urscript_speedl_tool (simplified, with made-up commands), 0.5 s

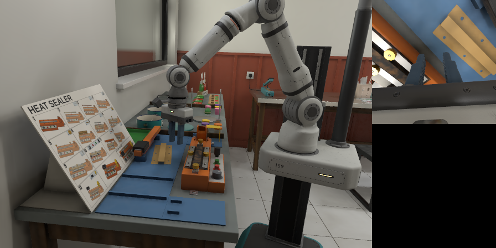R -25 309 894, 0 100 0, -75 0 67, 28. Base. Camera 1201, 1 27 96, 100 -3 0

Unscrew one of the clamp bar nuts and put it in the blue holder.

speedl(in_tool([0.008, -0.135, -0.006, -0.01, 0.00, 0.48]), a=5)
rq_move(189)
set_base([0.000, 0.000, 0.000])
